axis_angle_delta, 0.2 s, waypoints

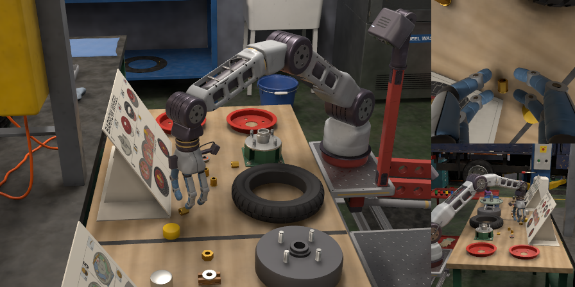R 863 458 44, 0 1 -100, -47 88 1, 31, tips 18 -23 147, 18 24 147, -18 23 147, -18 -23 146. Base. Camera 869 1739 866, -5 -89 -46, -100 6 -1

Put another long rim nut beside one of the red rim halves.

position: -0.2 -0.2 -1.8; rotation: -0.27 -0.47 0.84 1.3; index: 0.0 0.0 0.0; middle: 0.0 -0.1 0.0; ring: 0.0 0.0 0.0
